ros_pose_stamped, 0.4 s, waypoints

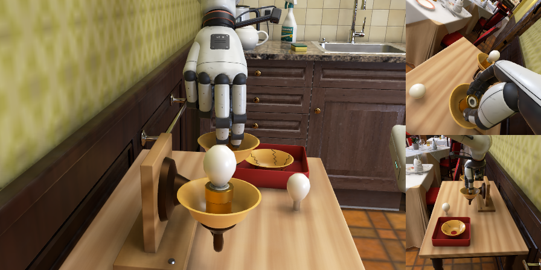R 521 407 163, -1 -1 -100, -28 96 -1, 30, tips 21 41 177, 34 92 178, 9 92 178, -14 58 84, -30 57 76. Camera 332 1119 413, 30 -90 -33, -95 -32 1
pose: {position: {x: 0.5212, y: 0.4072, z: 0.1630}, orientation: {x: 0.142, y: -0.990, z: 0.006, w: 0.004}}
gripper: {position: 0.0301}
thumb: {thumb_x: 0.0210, thumb_y: 0.0406, thumb_z: 0.1767}
index: {index_x: 0.0338, index_y: 0.0915, index_z: 0.1779}
middle: {middle_x: 0.0086, middle_y: 0.0925, middle_z: 0.1777}
ring: {ring_x: -0.0136, ring_y: 0.0579, ring_z: 0.0843}
little: {little_x: -0.0301, little_y: 0.0573, little_z: 0.0765}

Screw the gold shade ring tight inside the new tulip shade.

pose: {position: {x: 0.5210, y: 0.4082, z: 0.1628}, orientation: {x: -0.170, y: -0.985, z: 0.005, w: -0.004}}
gripper: {position: 0.0153}
thumb: {thumb_x: 0.0239, thumb_y: 0.0639, thumb_z: 0.1696}
index: {index_x: 0.0318, index_y: 0.0806, index_z: 0.1750}
middle: {middle_x: 0.0085, middle_y: 0.0826, middle_z: 0.1744}
ring: {ring_x: -0.0147, ring_y: 0.0597, ring_z: 0.0803}
little: {little_x: -0.0302, little_y: 0.0585, little_z: 0.0729}
